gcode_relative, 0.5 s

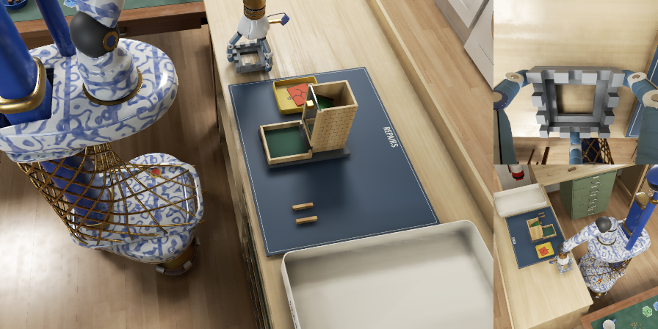R 465 89 874, -1 0 -100, -50 -87 0, 119, tips 0 -69 147, 59 34 147, -57 33 146. Base. Camera 249 -862 1769, 11 53 -84, 98 -20 1

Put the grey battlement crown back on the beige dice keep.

G91 G1 X0.3 Y0.1 Z-4.0 A0.0 B0.0 C0.0 S95.2
M100 (thumb) 0.0 12.5 2.4
M100 (index) -18.8 -12.0 0.9
M100 (middle) 18.3 -10.6 0.3
